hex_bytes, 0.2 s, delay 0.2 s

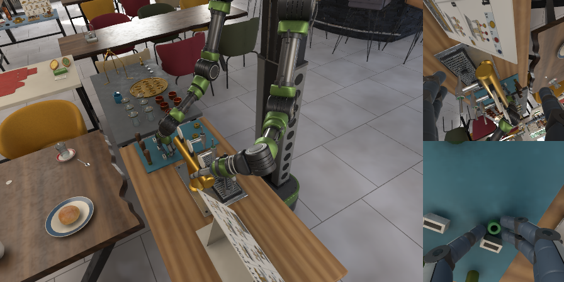R -327 993 1060, 1 100 -1, 85 -1 -53, 21, tips 0 -20 146, 12 18 147, -12 19 147. L -52 710 614, -37 84 40, -93 -35 -11, 126, tips 0 75 146, 12 -74 147, -12 -74 147. Base. Camera 1003, -5 66 75, 100 8 0

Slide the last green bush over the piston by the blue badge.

800800800800800800EC580084E8008007B68008007B2801800800800800800800000800800800800800800800800800800800800
